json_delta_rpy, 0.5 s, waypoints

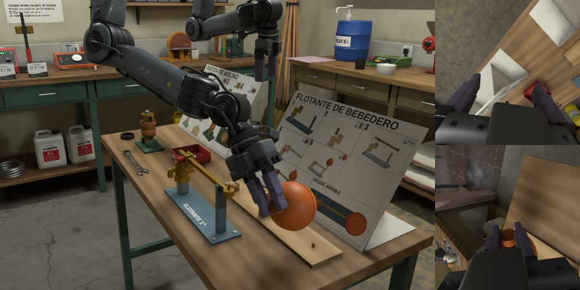R 543 -402 146, 57 -19 -80, -81 0 -58, 26. L 272 170 283, 0 0 -100, 0 -100 0, 94. Base. Camera 762 -988 510, -47 80 -36, 86 51 0

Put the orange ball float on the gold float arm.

{"right": {"position": {"x": -52.2, "y": 12.9, "z": 77.6}, "rotation": {"roll": -30.1, "pitch": 2.1, "yaw": 13.6}, "grip": 0.00}, "left": {"position": {"x": 0.1, "y": 0.1, "z": 0.0}}, "base": {"forward": -0.1, "left": -0.2, "turn_left": 0.0}}
